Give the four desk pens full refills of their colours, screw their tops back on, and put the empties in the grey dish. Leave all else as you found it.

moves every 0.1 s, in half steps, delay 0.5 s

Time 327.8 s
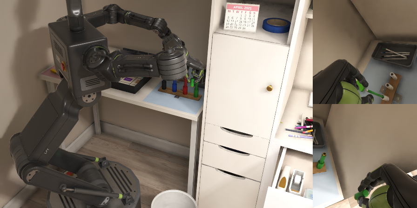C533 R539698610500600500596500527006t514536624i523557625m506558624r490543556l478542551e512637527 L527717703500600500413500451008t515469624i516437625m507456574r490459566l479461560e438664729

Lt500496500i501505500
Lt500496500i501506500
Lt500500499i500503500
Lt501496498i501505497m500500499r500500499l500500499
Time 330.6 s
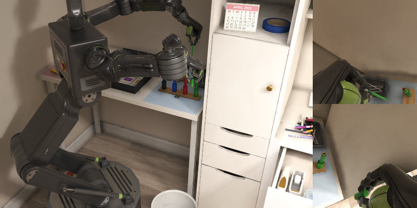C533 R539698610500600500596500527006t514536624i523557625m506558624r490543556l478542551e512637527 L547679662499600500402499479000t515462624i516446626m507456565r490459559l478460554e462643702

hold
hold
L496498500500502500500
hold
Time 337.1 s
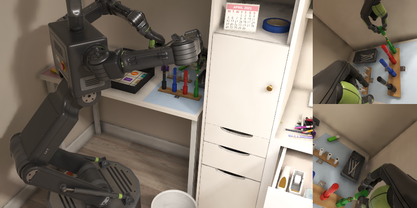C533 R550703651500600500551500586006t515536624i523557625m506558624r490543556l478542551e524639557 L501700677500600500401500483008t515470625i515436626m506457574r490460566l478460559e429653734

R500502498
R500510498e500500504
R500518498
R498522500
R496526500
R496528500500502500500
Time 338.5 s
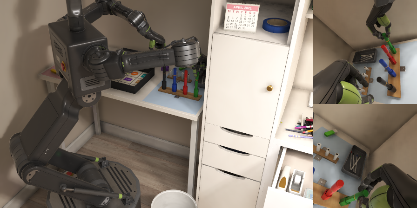C533 R550713651500600500566500575006t515536624i523557625m506558624r490543556l478542551e525641560 L501700677500600500401500483008t515470625i515436626m506457574r490460566l478460559e430653734

R498498500498622498500
R500498500498622500500
R498498500500622500500
R498498498500622500500
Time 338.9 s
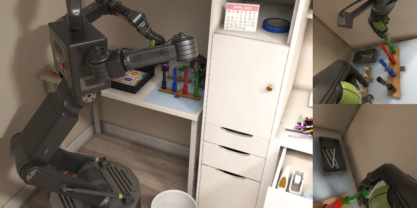C533 R550713652500600501599500511006t515536624i523557625m506558624r490543556l478542551e525641575 L501700677500600500401500484008t515470625i515436626m506457574r490460566l478460559e430653734

R498498498500616500500
R498498498500600500500
R498500496500586500500e463528568
R498500496500572500500e458516561
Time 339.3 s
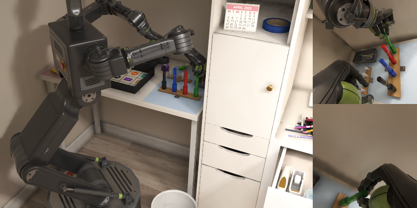C533 R550713652501600500571500429006t515536624i523557625m506558624r490543556l478542551e521646596 L501700677500600500401500483008t515470625i515436626m506457574r490460566l478460559e430653734

R500498498502540500500
R500498498502512500500
Rt504514496i498492498m500494497
Rt504512496i499493498m500495498
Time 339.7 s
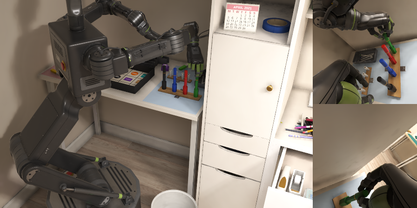C533 R550713652500600499502499400006t515536624i523557625m506558624r490543556l478542551e514653612 L501700677500600500401500483008t515470625i515436626m506457574r490460566l478460559e430653734

Rt503512496
Rt503511496
R499500494t502510497i498494498m500496498
hold
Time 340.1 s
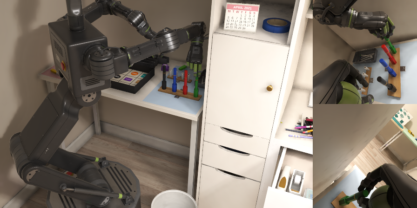C533 R550713652500600500483500401006t515536624i523557625m506558624r490543556l478542551e511654617 L501700677500600500401500484008t515470625i515436626m506457574r490460566l478460559e430653734

R499500494
Rt503513496i498492497m500495498
Rt503515495m500494498
hold
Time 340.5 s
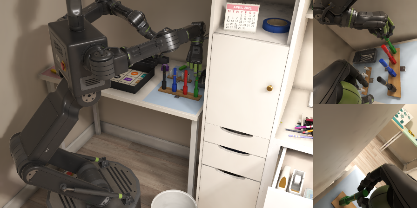C533 R550713651500600500484500401007t515536624i524557626m506558624r490543556l478542551e511654616 L501700677500600500401500484008t515470625i515436626m506457574r490460566l478460559e430653734

R500500496500496500500t501507498i499496499m500497499
R500500496500488500500t500499500i500501500m500501500
R500498496500464500500t500498500i500503500m500503500
R498498496500434500500t500496500i500504500m500505500
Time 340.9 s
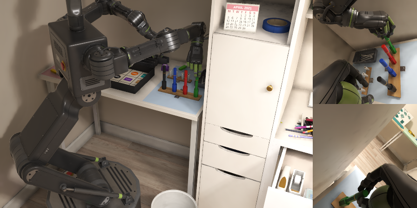C533 R550713651500600500484500401007t515535624i523557625m507558624r490543556l478542551e511654616 L501700677500600500401500483008t515470625i515436626m506457574r490460566l478460559e430653734

R498498496500414500500t500494500i500508500m500507500r500499502l500499502
R498496496500400500500i500506500r500499504l500499503
R500496496500388500500t500498500i500503500m500502501r500497505l501497504
R498498498500382500500r500499506l501499505
R496498498500380502500
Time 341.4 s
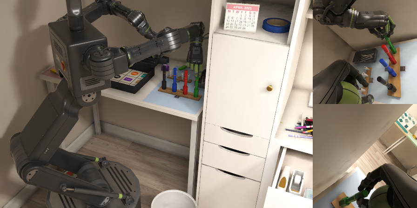C533 R550713651500600500503500400011t515533624i524559626m506560624r490543556l478542551e515649611 L501700677500600499401500484008t515470625i515436626m506457574r490460566l478460559e430653734

R496498498500380502500r500501503l500500503
R498496498502380502500r500500502
R498498498502380502500l500500502
R498498498502382500500r500499501
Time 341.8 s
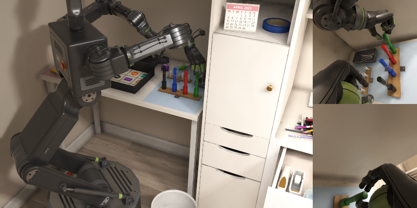C533 R551713651500600500572499431022t515528624i524565626m507565625r490540561l479539555e520639595 L501700677500600499401500484008t515470625i515436626m506457574r490460566l478460559e430653734

R498498498502398500500
R498498498500418500500
R498498500500428500500
R500498500502444500500
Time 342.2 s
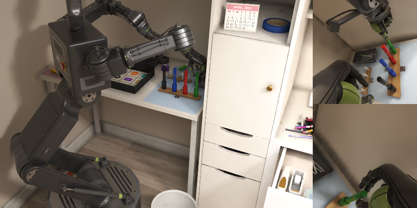C533 R550712651500600500599500513022t515528624i524565626m507565625r490541565l478539558e524636573 L501700677500600500401500484008t515470625i515436626m506457574r490460566l478460559e430653734

hold
R500498500500494500500
hold
hold
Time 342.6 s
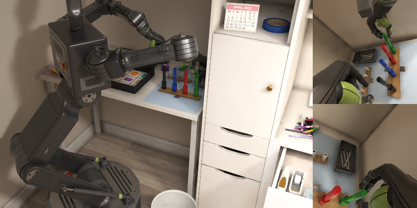C533 R550712651500600499567500575022t515528624i524565626m507565625r490540566l478539560e524639560 L501700677500600500401500483008t515470625i515436626m506457574r490460566l478460559e430653734

R498498498
hold
hold
R498496500
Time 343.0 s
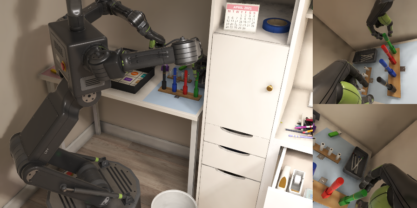C533 R550712651500600500552500586022t515528624i524565626m507565625r490540566l478539560e525640559 L501700677500600500401500483008t515470625i515436626m506457574r490460566l478460559e430653734

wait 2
R496498500
hold
Rt500505500i500495500m500495500
R498498500500502500500
Rt500505500i500494500m500495500
R498498500500504500500t500504500i500496500m500496500
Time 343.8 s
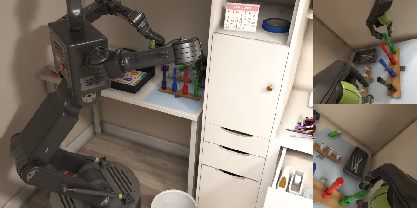C533 R550712651500600500552500585022t515528624i524565626m507565625r490540566l478539560e525639559 L501700677500600500401500484008t515470625i515436626m506457574r490460566l478460559e430653734

R498498500500506500500t500504499i500497499m500498499e499492506
R496498500500508500500t501511496i499495497m499495497r500501498l501500498
R496498500500512500500t502518493i498492496m499493496r500500497
R498498498500538500500r500500497l501500497e502502514
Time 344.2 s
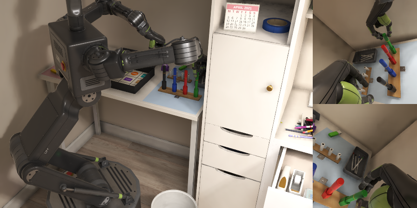C533 R550712651500600500553500585013t515533624i524561626m507561625r490540566l478539560e525639559 L501700677500600500401500484008t515470625i515436626m506457574r490460566l478460559e430653734

R498498498500568500500i498491497m500493497r500500497
R498498500500584498500r500500497l500500498
R500498500500600498500r500500497l500500498
R500498500500614500500i499490497r500500497l500500498
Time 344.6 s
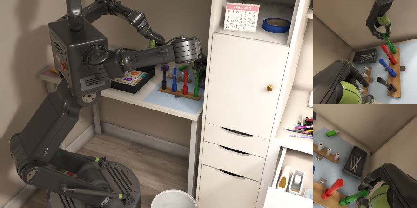C533 R550712651500600500557500582008t515535624i524559625m506558625r490540564l479539559e524638560 L501700677500600500401500484008t515470625i515436626m506457574r490460566l478460559e430653734

R500498500500622500500
R498498500498622500500t503515495r499501498l500501498
R498498498498622500500
R498498498498622500500
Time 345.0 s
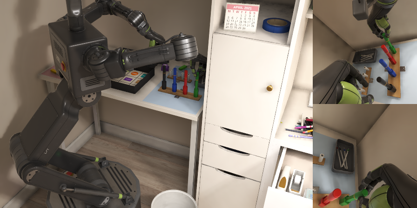C533 R550712651500600500589500545007t514536623i523559625m506558624r491540561l479539556e525637570 L501700677500600500401500483008t515470625i515436626m506457574r490460566l478460559e430653734

R498498498498622500500m500495498r500501499l500501498
R498498496500618500500
R498498496500604500500
R500498496500590500500r500501499
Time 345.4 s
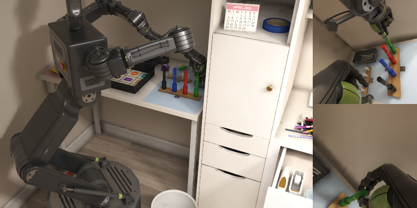C533 R550712651500600501591500459007t514536623i524558625m506557624r490540558l479540553e522640591 L501700677500600500401500483008t515470625i515436626m506457574r490460566l478460559e430653734

R500500496500572500500e464528556
R500498496500540500500
hold
R500498496
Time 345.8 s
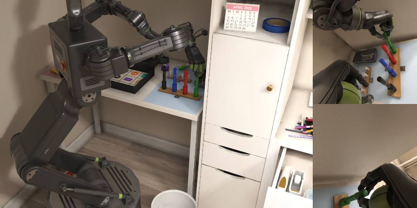C533 R550712651500600500526500404007t514536624i524558625m506557624r490541557l478541551e516650608 L501700677500600500401500483008t515470625i515436626m506457574r490460566l478460559e430653734

hold
Rt503510497i498494498m500496499r500501500
R500498496500492500500t501502500i500499500m500499500r500501500
R500498496500474500500t500499500i500502500m500501500r500499500
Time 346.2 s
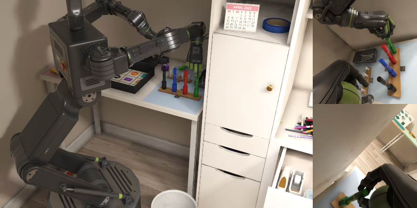C533 R550713651500600499484499401007t514536624i524558625m506557624r490542556l478541551e511654616 L501700677500600500401500483008t515470625i515436626m506457574r490460566l478460559e430653734

R500498496502442498500t500497500i500503500m500504500r500499500
R498498496502416500500t500495500i500505500m500506500r500499501l500500501
R498498496500400500500t500494500i500505500m500507500r500499504l500499503
R498498498500388500500t501496500e530462426
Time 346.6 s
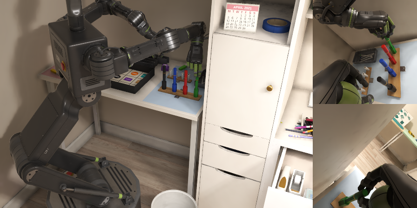C533 R550713651499600499486499401008t514535624i524559625m506558625r490543556l478541551e511653616 L501700677500600500401500484008t515470625i515436626m506457574r490460566l478460559e430653734

R498498498500382500500m500502500r500499507l501498505
R498498498500380502500l500500503
R498498498500380502500i499500500r500500504l500500503
R496496498500380500500
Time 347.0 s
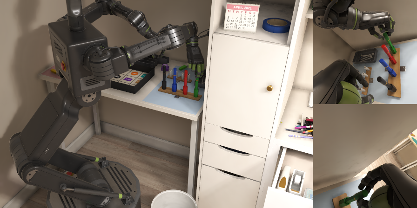C533 R550713651500600500541500409019t514530624i524564625m506564625r490541558l478541552e517644605 L501700677500600499401500484008t515470625i515436626m506457574r490460566l478460559e430653734

R496498498500380500500r500500501l500500502
R498500498500380502500l501499502
R500498498502394502500
R500496498502414500500e500508442
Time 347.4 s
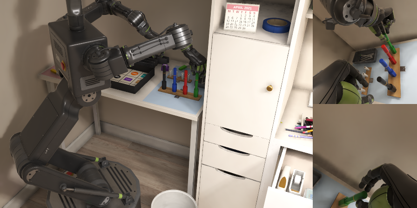C533 R550712651500600500597500475022t515528624i524565625m506566625r490540565l478540557e523637586 L501700677500600499401500484008t515470625i515436626m506457574r490460566l478460559e430653734

R498498498502426500500
R500498500502442500500
R500498500502468500500
hold
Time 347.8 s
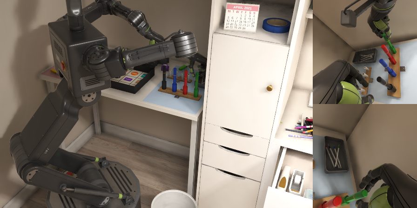C533 R550712651500600499582500557022t515528624i523565625m506566625r490540566l479539559e525638565 L501700677500600500401500484008t515470625i515436626m506457574r490460566l478460559e430653734

hold
R498500498500502500500t500502500i500497500m500497500
R498500498500504500500t500504500i500495500m500496500
R498498500498506500500i500495500m500496500
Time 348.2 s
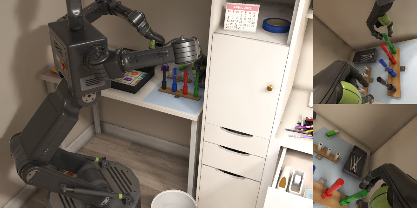C533 R550712651500600500552499585022t515528624i523565625m506566625r490540566l479539559e524639559 L501700677500600500401500483008t515470625i515436626m506457574r490460566l478460559e430653734

R498498500498506500500t500503500i500495500m500496500
R498498500500506500500t500503500i500496500m500496500
R496498500500514500500
R496498498500540500500i500498499m500500499
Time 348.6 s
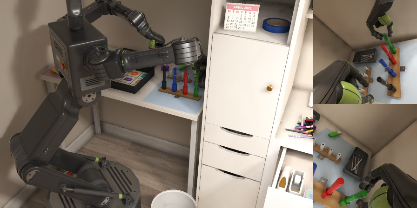C533 R550712651500600501553499585018t515530624i523563625m506563625r490540566l479539559e525640559 L501700677500600500401500483008t515470625i515436626m506457574r490460566l478460559e430653734

R498498498500570500500t501509497i499495498m500497498r500500498l500501498
R498498500500588500500t502516494i499492497m499494497r500500497
R498498502500604500500t503516494i498492497l501500497
R498498502500616498500i498490497m500493498r500500497l501500498
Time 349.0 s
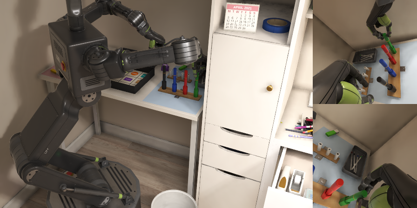C533 R550712651500600500558500581011t515533624i524559626m506558625r490540566l479539559e524639560 L501700677500600500401500484008t515470625i515436626m506457574r490460566l478460559e430653734

R500496500498620498500r500500497l501500498
R500498498498622500500l500500498
R498498498500622500500r500500497l500500498
R498498498500622500500
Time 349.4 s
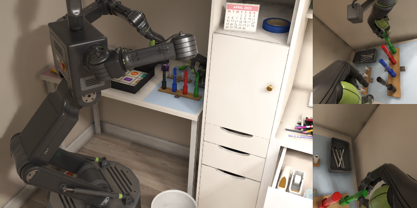C533 R550713651499600500594501533006t514536623i524558625m506557624r490540563l479540557e525637570 L501700677500600500401500483008t515470625i515436626m506457574r490460566l478460559e430653734

R498498498500622500500r499501497l500501498
R498498498500616500500
R498498498500602500500
R498500498500588500500t504515495m499494497r500501499l500501499
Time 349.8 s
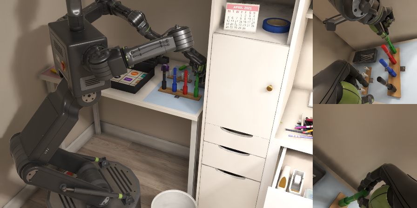C533 R550713651500600500585500447006t514535623i524557625m506557624r491540560l479540554e522640592 L501700677500600500401500483008t515470625i515436626m506457574r490460566l478460559e430653734

R500500496500570500500e464526556
R500498496500538500500
Rr500501499l500500499
Rt503510497i498493497m500497498
